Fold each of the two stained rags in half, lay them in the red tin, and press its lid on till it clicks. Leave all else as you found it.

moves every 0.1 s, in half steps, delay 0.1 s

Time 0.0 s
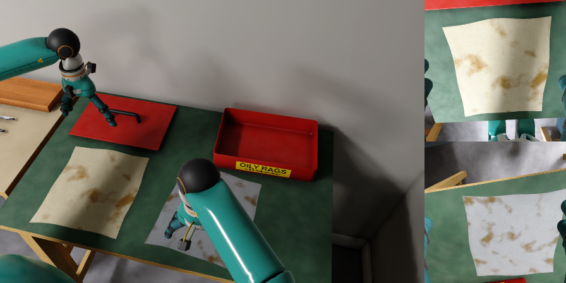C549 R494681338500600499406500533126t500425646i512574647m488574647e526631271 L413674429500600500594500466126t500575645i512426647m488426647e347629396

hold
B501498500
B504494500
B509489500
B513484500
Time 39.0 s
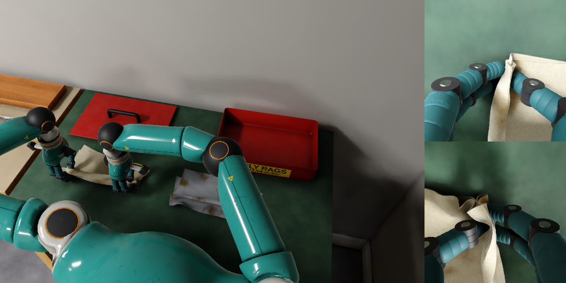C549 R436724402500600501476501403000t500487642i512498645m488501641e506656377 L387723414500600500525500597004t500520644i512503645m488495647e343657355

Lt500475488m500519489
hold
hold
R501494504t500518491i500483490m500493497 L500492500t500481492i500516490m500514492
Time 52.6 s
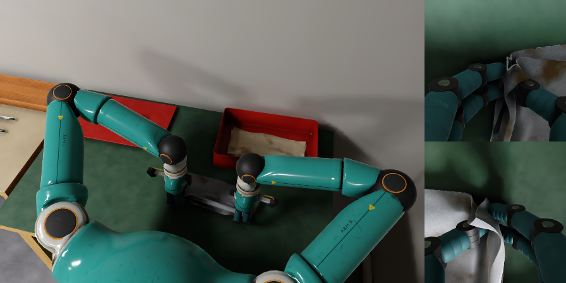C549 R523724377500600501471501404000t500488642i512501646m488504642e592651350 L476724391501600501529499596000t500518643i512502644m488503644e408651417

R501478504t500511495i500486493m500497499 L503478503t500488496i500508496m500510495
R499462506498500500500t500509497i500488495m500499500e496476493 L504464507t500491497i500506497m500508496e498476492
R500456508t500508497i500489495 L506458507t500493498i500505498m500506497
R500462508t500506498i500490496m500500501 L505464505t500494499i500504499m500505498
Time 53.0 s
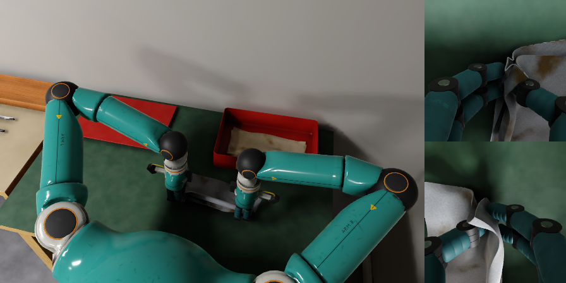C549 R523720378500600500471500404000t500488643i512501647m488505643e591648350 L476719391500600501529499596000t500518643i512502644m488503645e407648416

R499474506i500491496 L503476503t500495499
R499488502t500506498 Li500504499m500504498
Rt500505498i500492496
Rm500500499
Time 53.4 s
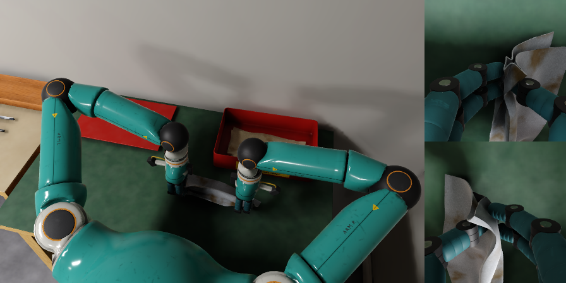C549 R523714379500600500471500404000t500487644i512501647m488506645e591646349 L477714392500600500529500596000t500518644i512502645m488503645e407645415

Lm500504498
R500496502t500505499i500493497 L502496501
R501486506502500500500m500500501 L504484507
R505468513504500499500 L506466515504500499500t500495499
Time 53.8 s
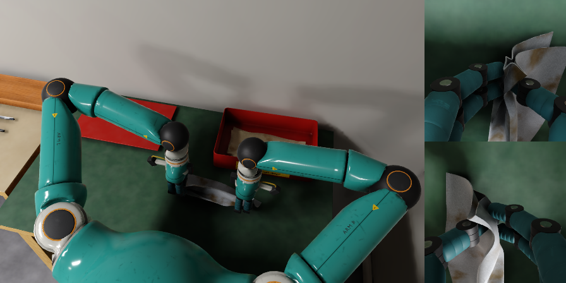C549 R523713379500600500471500404000t500487644i512501647m488507644e591645349 L477713393500600500529500596000t500519644i512502645m488503645e407645415

R514442525508500498500m500499500 L512442526508500498500
R523420536512500497500 L523422536511500495500i500503499
R535408545511500495500e500466475 L533410546511498493500m500503498e507462484
R545406553509500496500e500468475 L543406552508498492500i500504498e515464486
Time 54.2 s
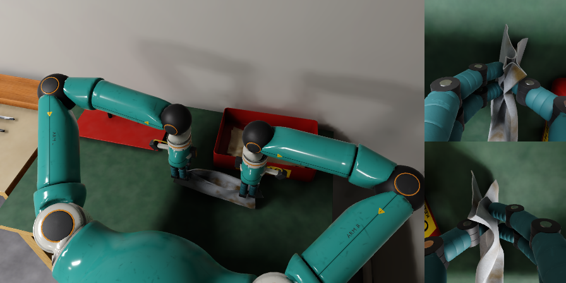C549 R527699386502600507471507404000t500488644i512501648m488507645e591641346 L481699399503600507529493596000t500518645i512502646m488503645e407640414

R552414558510498498500 L552414556508498490500e526472490
R560426564512496497500 L559426558510496489500
R570444572513494495500 L566444563511492487500
R576462581513492495500 L571462568511490487500
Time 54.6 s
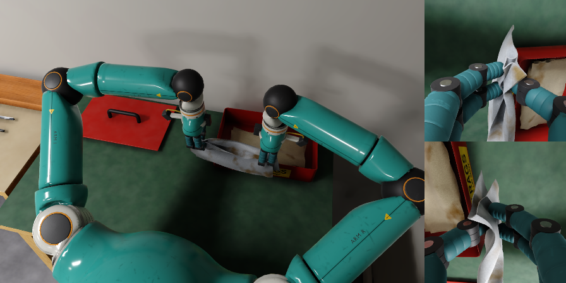C549 R539681399503599515474515405000t500488645i512501648m488507645e591637341 L493681412510599513525485596000t500518645i512502646m488502645e412634411

R580478586513490495500 L574478571511490487500
R579488591515492494500e500508508 L573488577513490487500
R573500592516496496500e495510515 L571502584513494485500
R567512593516498496500e493518524 L566512591513496487500
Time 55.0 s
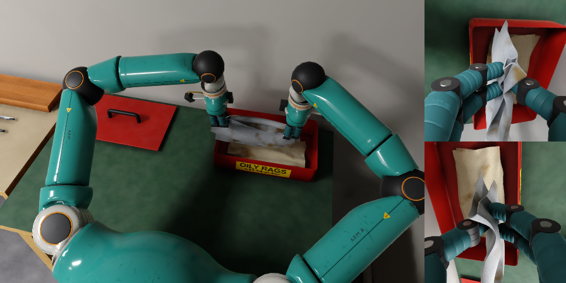C549 R556676418505597525480525405000t500488645i512501648m488507645e592638342 L510676428518596522516475595000t500518645i512502645m488502645e424634412

R561520597514500497500e487520532 L559522595512496489500
R553524596514500497500 L553524595512498489500
R540530593511500495500 L540530593510498491500
R526534586509500496500 L527534588509498496500
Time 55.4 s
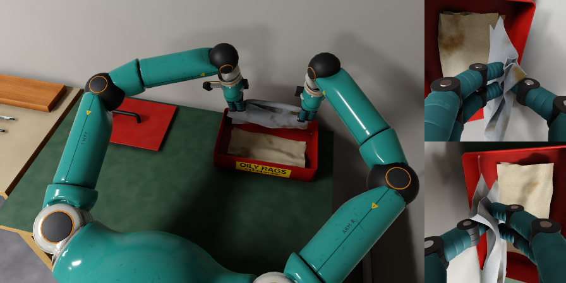C549 R569680439507594533481534408000t500488645i512501648m488507645e589642350 L522680449525592529512467594000t500518645i512502645m488502645e435639413

R515542574508500498500 L517544574508500498500
R508552554 L510552551504500499500
R501564520498500500500 L503562520498500500500
R495568489494500501500 L497568486494502499500
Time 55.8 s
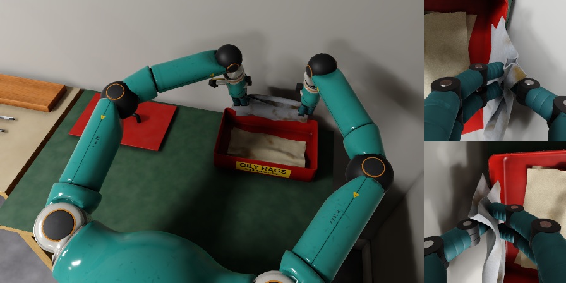C549 R573690453507593536482536409000t500488645i512501648m488507645e582648359 L525690463526591532511464593000t500518645i512502645m488502645e442647414

R491568463492500502500 L493568461490502500500
R490564449490500502500 L490564449488502503500
R489558443488500503500 L489560443488504503500e475510508
R486552442486500503500 L486554442488504503500e477510507
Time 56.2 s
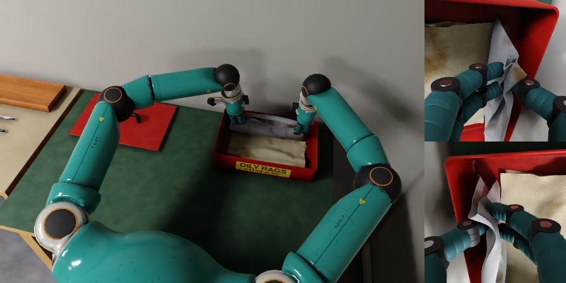C549 R571705444506595529481530406000t500488645i512501648m488507645e587654356 L524705454525594525513471595000t500518645i512502645m488502645e439652417

R487546445486500503500 L487546445488502503500
R491540451486500503500i500493496e515504484 L489540451488502503500i500503499m500503499
R494526466490500502500t500500499i500502498m500504501 L494526466490502500500t500498499i500495500m500495500
R495516481t500493500i500514499m500511501 L495516481t500502500i500483501m500483501
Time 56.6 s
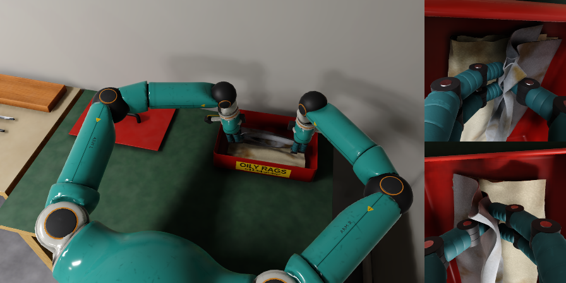C549 R568714433504598520481521404000t500488645i512502647m488507645e592656352 L521714442524596517515479597000t500518645i512502646m488502645e434655418

Rt500489501i500520500m500515502 L498506492496500501500t500505501i500478501m500478501
R500502498498500500500i500518500 L500502498i500480501m500480501
Ri500511500 Lm500488501
Li500495500
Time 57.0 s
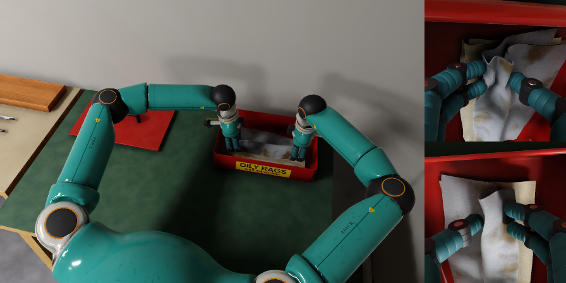C549 R568716431504598519480519404025t500478645i512519647m488520646e593656351 L521716441524596514515482597024t500522646i512481647m488481646e434656419

hold
hold
hold
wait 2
R500486500 L500492502500500502500
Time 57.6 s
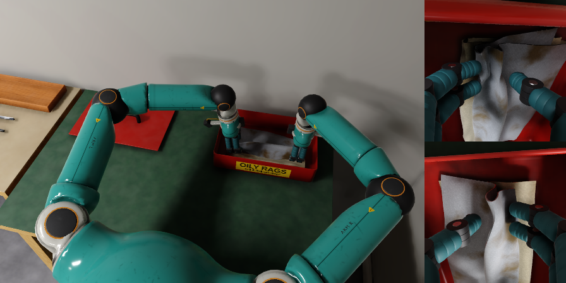C549 R568716431504598519480519404028t500477645i512522646m488522647e593656351 L521716441524596514516482597028t500523646i512478647m488478647e434656419

R499472502 L503484505501500504500
R499464515 L508480515504500507500
R501468531502500500500 L511482528505500511500
R503484547 L517490545505500513500
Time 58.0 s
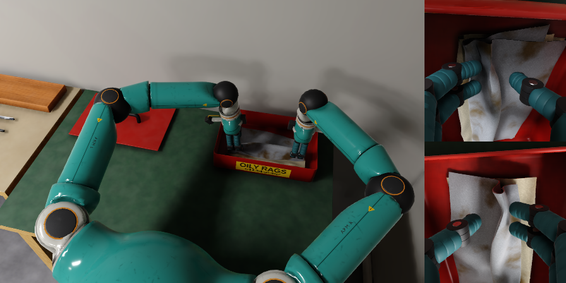C549 R568711432504598519480519404028t500477645i512522646m488522647e592654352 L522713442521597516516481597028t500523646i512478647m488478647e436655418

R503504557502500500500 L520502553505500513500
R501528549 L519516547503500512500
R501542533 L514526536502500510500
R501544512498500500500 L508530517502500508500
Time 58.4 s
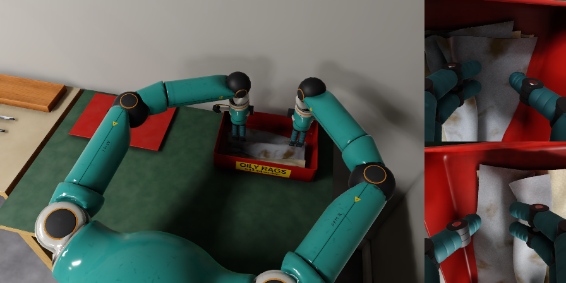C549 R568711443504598520480520404028t500477645i512522646m488522647e585656359 L525713452512598518518480596028t500523646i512478647m488478647e449656415

R500536498496500501500 L502526500499500506500
R496524484494500501500 L496518484495500503500
R494512475492500502500 L494510473490500502500
R495504468490500502500 L492504467488500503500
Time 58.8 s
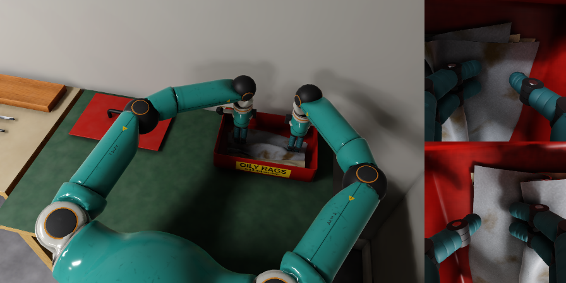C549 R568719443503599516480516403028t500477645i512522646m488522647e585660361 L526719452507599515519484597028t500523646i512478647m488478647e453660414

R494502466488500503500 L494502464488500503500
R494502466486500501500 L494500464488500503500
R493502469486500501500 L492500467486500503500
R493502471486500503500 L493502469486500503500
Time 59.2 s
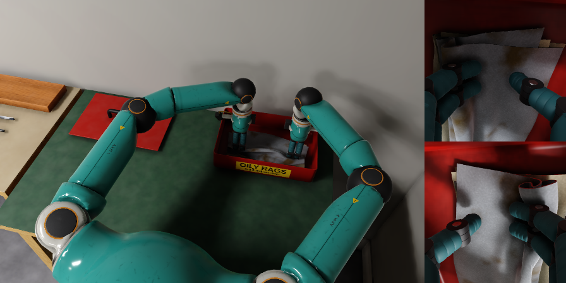C549 R567720436502600508480508402028t500477645i512522646m488522647e586660359 L524719445505600508519491598028t500523646i512478647m488478647e452660414

R496502472486500503500 L495502470486500503500
R494502473486500503500 L495500470486502503500
R494500473488500503500 L495500470488502501500
R495496477490500502500 L494496473490500500500
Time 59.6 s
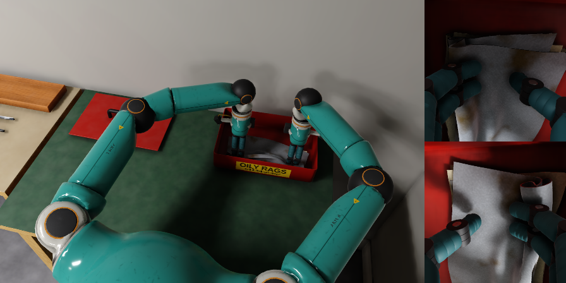C549 R565720429500600497480497402028t500477645i512522646m488522647e587660359 L523719438503600497520503598028t500523646i512478647m488478647e450660415

R495490481492500502500 L495490479492500500500
R497476488 L497476488496500499500
R499466496502500500500e501478494 L499466496499500496500
R500468500e500478492 L500468500503500495500
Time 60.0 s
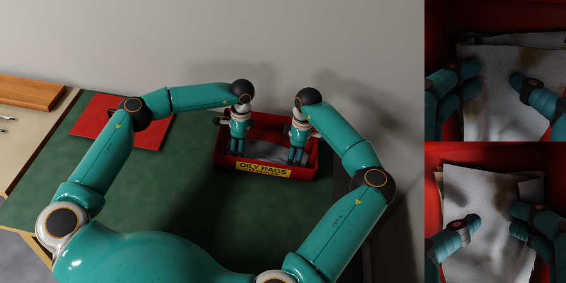C549 R564718425499600493480493402028t500477645i512522646m488522647e587659358 L522717434503600492520507598028t500523646i512478647m488478647e449659415

R500476500502500500500 L500476500
R500488500 L498488500
hold
L500500502
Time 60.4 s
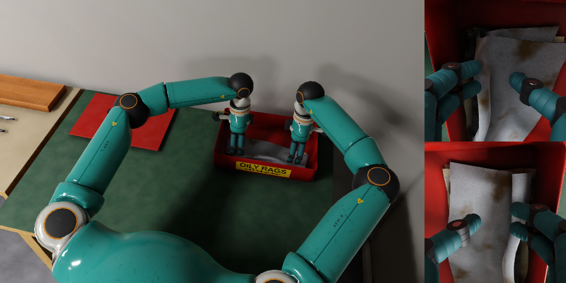C549 R564712425499600495480495402028t500477645i512522646m488522647e587655357 L522712434505600493521505598028t500523646i512478647m488478647e448656415

hold
hold
hold
R502488501506500499500 L498490500505500497500
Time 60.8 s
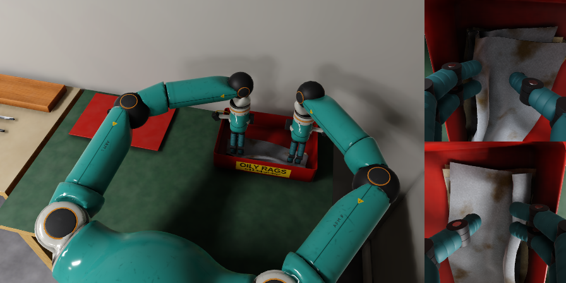C549 R564712425499600495480495402028t500477645i512522646m488522647e587655357 L522712434505600493521505598028t500523646i512478647m488478647e448656415

R504474501512500497500 L497476503511498493500
R506452499521500495500 L487456507520498489500
R508438492530500495500 L476440510527498485500t500504500i500496500m500496500
R508436473532500495500 L452438513529496485500
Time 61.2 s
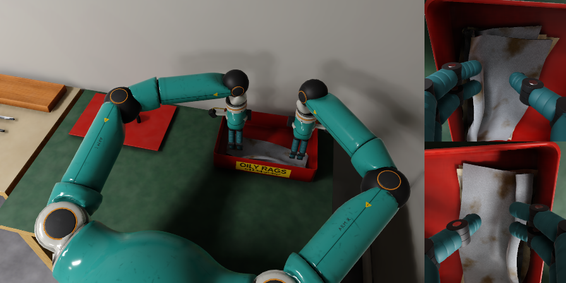C549 R565705426502600507480507402028t500477645i512522646m488522647e590652353 L520705435511599505519493598028t500523646i512478647m488478647e443652416

R508442457527500494500 L428446519528496487500
R512460444518500496500 L405464526523498493500i500498500e390468497
R516478437 L392480531518498498500
R521490433 L385494535513500503500
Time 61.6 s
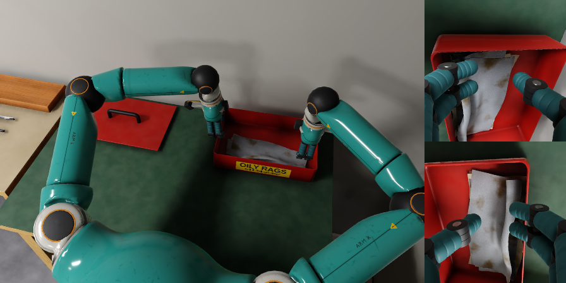C549 R568694416505597524481525405028t500477645i512522646m488522647e599647338 L503695441519595525516472595036t500527646i512474647m488474647e421644416

R525494433494500501500 L381502538509500504500
R527498432490500502500 L380506540508500506500
R525498433490500502500e516496445 L380504538508500506500
R525500433490500502500e514496443 L380504538508500506500
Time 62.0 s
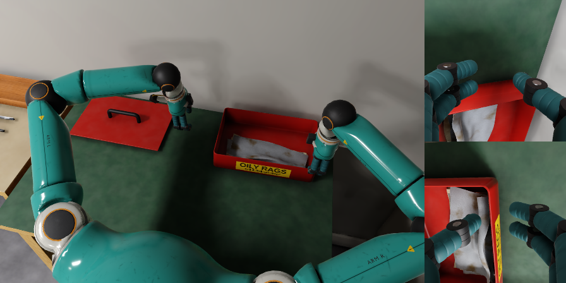C549 R573693401504598520481521404028t500477645i512522646m488522647e604647325 L477695449516593532517465592036t500527646i512474647m488474647e398645413

R525498431490500502500 L380504538508502506500
R525498433490500502500 L381506538508502506500
R525498433490500502500 L381504538510500506500e425508452
R524498437490500502500 L383506537510500506500e433506450
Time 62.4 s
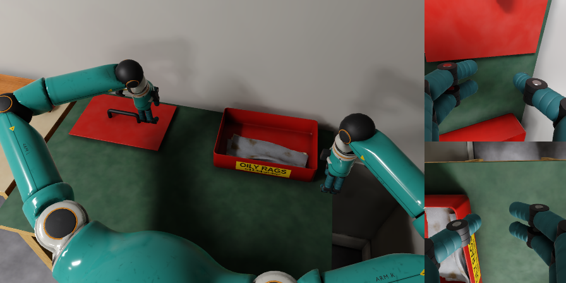C549 R579693385503599514480514403028t500477645i512522646m488522647e607647312 L450696458513592538519460590036t500527646i512474647m488474647e378648405

R522498444492500500500 L389508536507500504500
R515498460494500499500 L399520534505500503500
R509500477496500501500 L416526528
L443524519
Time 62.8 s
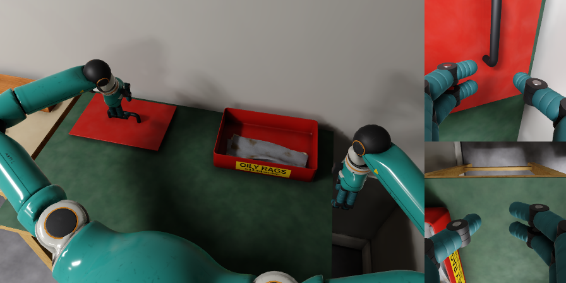C549 R583692374502600509480509402028t500477645i512522646m488522647e608649300 L425700466511590542521456588036t500527646i512474647m488474647e363651392

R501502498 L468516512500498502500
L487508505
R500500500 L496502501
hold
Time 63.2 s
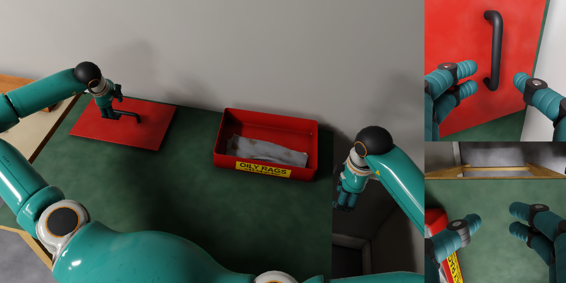C549 R583693374502600509480509402028t500477645i512522646m488522647e608649300 L421702467510590543520456588036t500527646i512474647m488474647e361652391

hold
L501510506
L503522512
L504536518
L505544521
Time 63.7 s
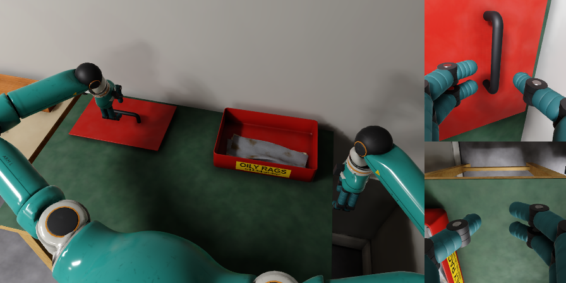C549 R583692374502600509480509402028t500477645i512522646m488522647e608649300 L421704469510590543520456588036t500527646i512474647m488474647e362652392

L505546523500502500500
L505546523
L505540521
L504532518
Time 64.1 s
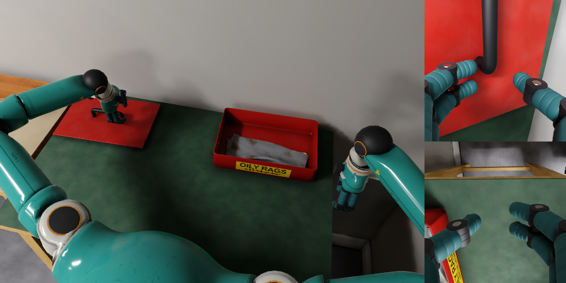C549 R583692374502600509480509402028t500477645i512522646m488522647e608649300 L422715474510590542521457588036t500527646i512474647m488474647e365655397

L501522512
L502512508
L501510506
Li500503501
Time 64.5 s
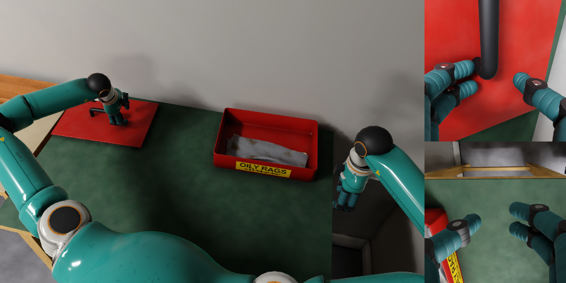C549 R583692374502600509480509402028t500477645i512522646m488522647e608649300 L423718476510590542521457588037t500527646i512472646m488474647e366656398

hold
Li500504501m500499500
L501508504502500500500
L498504500502498500500
L497498497502496500500i500504501
L490488494502494500500
